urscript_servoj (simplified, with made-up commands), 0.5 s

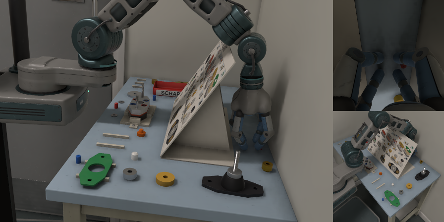R joints 5 14 38 94 -2 40 36, 669 -152 21, 14 -2 -99, 60 -79 10, 31, tips 0 -25 158, 25 0 157, 0 25 158, -25 0 158. Torso joints 596. Base. Camera 378 -987 430, 6 93 -37, 100 -3 7
servoj([0.0800, 0.2468, 0.6596, 1.6337, -0.0408, 0.7046, 0.6219])
rq_move(205)
set_thumb([0.000, -0.025, 0.158])
set_index([0.025, 0.000, 0.157])
set_middle([0.000, 0.025, 0.158])
set_ring([-0.025, 0.000, 0.158])
set_torso([0.596])
set_base([0.000, 0.000, 0.0000])

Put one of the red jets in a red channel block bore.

servoj([0.0804, 0.2402, 0.6761, 1.6042, -0.0358, 0.7092, 0.6234])
set_index([0.026, 0.000, 0.157])
set_middle([0.000, 0.026, 0.157])
set_ring([-0.026, 0.000, 0.158])
set_base([0.000, 0.000, -0.0002])
